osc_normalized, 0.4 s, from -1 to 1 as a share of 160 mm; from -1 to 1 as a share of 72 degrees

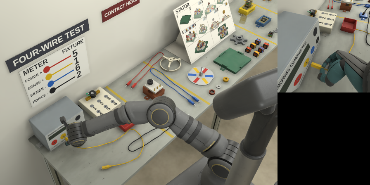R 558 334 35, 49 49 -72, 2 -84 -55, 0, tips 14 31 91, 16 46 92, 5 37 56. Base. Camera -212 568 1130, 55 -42 -72, -61 -79 -1

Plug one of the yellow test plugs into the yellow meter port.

[0.035, 0.000, 0.000, 0.000, 0.000, 0.000, 1.00, 0.000, 0.000, 0.000, 0.000, 0.000, 0.000, 0.000, 0.000, 0.000, 0.000, 0.000, 0.000]
